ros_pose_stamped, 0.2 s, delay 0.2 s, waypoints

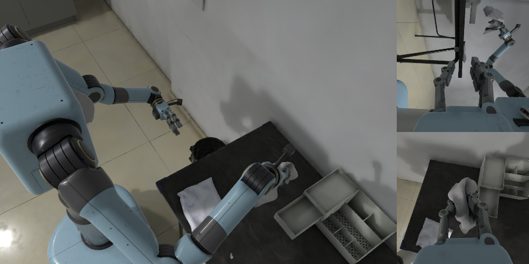R 570 -450 255, 67 17 -72, 24 -97 0, 5. L 465 21 1, 0 -100 -2, 1 -2 100, 36. Camera 59 -737 1185, 33 48 -81, 84 -54 2
right_pose: {position: {x: 0.5695, y: -0.4496, z: 0.2551}, orientation: {x: -0.922, y: -0.111, z: -0.369, w: 0.046}}
right_gripper: {position: 0.0047}
left_pose: {position: {x: 0.4651, y: 0.0210, z: 0.0006}, orientation: {x: 0.713, y: 0.002, z: -0.004, w: 0.701}}
left_gripper: {position: 0.0362}

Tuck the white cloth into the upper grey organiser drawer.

right_pose: {position: {x: 0.5694, y: -0.4490, z: 0.2539}, orientation: {x: -0.921, y: -0.112, z: -0.370, w: 0.045}}
right_gripper: {position: 0.0069}
left_pose: {position: {x: 0.4653, y: 0.0210, z: 0.0006}, orientation: {x: 0.714, y: 0.002, z: -0.005, w: 0.700}}
